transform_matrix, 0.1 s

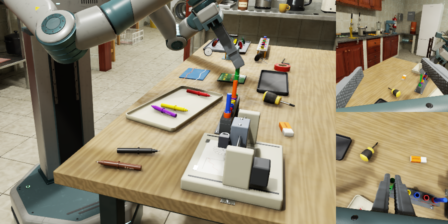R 673 217 140, 41 40 -82, 70 -72 0, 10. L 454 498 297, 93 -37 -7, -35 -92 19, 128. Camera 1251 -439 348, -74 55 -38, 59 81 3
right matrix: 0.587 0.697 0.410 0.673 0.571 -0.717 0.400 0.217 0.573 0.000 -0.820 0.140; gripper: 0.010
left matrix: 0.137 -0.348 0.927 0.454 0.156 -0.917 -0.367 0.498 0.978 0.195 -0.071 0.297; gripper: 0.128

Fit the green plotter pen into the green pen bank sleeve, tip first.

right matrix: 0.587 0.698 0.410 0.674 0.572 -0.716 0.400 0.217 0.573 0.000 -0.820 0.136; gripper: 0.000
left matrix: 0.136 -0.348 0.927 0.454 0.155 -0.917 -0.367 0.498 0.978 0.194 -0.071 0.297
